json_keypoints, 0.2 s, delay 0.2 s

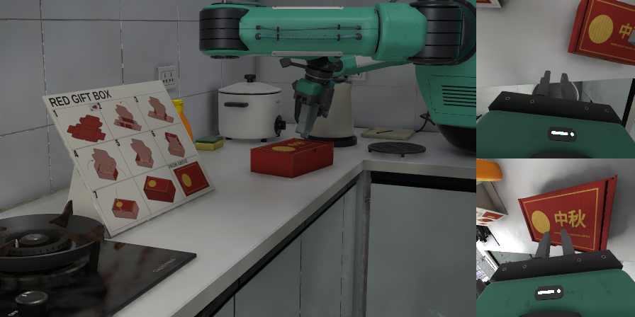R 566 -32 104, 5 54 -84, 6 -84 -53, 22. L 443 135 148, 25 2 -97, 7 -100 0, 22. Base. Camera -483 1498 400, 63 -75 -20, -77 -64 0
{"right": {"points": [559.3, -96.5, 204.6, 564.6, -14.3, 114.8, 567.2, -50.0, 92.2]}, "left": {"points": [412.7, 132.8, 264.4, 444.1, 113.6, 148.2, 441.1, 155.9, 148.1]}, "base": [0.0, 0.0, 0.000]}

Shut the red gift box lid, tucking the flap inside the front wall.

{"right": {"points": [558.8, -100.7, 214.4, 562.8, -1.3, 135.5, 567.8, -70.7, 91.4]}, "left": {"points": [412.6, 133.1, 264.5, 445.6, 93.9, 148.4, 439.7, 176.1, 148.3]}}
